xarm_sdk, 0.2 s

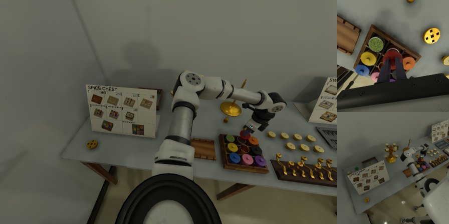R 610 -417 126, 0 0 -100, 61 -79 0, 14. Base. Head 0 48. Camera 249 0 696, 67 0 -74, 0 -100 0
arm.set_servo_cartesian([610.1, -417.3, 125.6, -179.8, -0.2, 37.6])
arm.set_gripper_position(107)
base.move(0.0, 0.0, 0.0)
head.move(0.0, 48.1)

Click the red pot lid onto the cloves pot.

arm.set_servo_cartesian([608.6, -417.8, 117.6, -179.8, -0.2, 37.6])
arm.set_gripper_position(0)
head.move(0.1, 48.2)
